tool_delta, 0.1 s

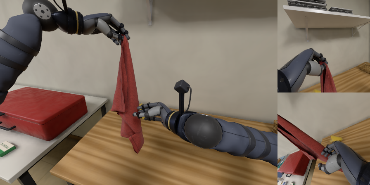R 0 237 353, -90 30 31, 36 13 92, 30, tips 15 24 124, 21 69 125, 4 70 125, -13 70 122, -28 72 109. L -52 -9 439, 76 63 16, -31 57 -76, 0, tips 15 -51 119, 24 -58 125, 4 -58 125, -13 -52 122, -28 -54 110. Base. Head -3 24. Camera 537, 0 41 91, 100 0 0

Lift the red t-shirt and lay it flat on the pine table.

R500500500500500500501t500500500i500500500m500501500r500501500l500500500 L500500500t505476485i496521490m501512494r500500500l500500500 B500500500 E500501
